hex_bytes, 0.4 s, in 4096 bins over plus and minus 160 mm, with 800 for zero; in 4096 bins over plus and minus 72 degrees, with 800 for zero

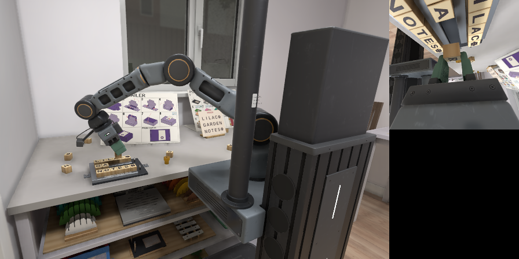R -275 289 766, 44 87 21, -43 0 90, 28. Base. Camera 1119, 1 26 97, 100 -3 0

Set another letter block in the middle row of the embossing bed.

9167EC81D7E37F57C3C0B800800800
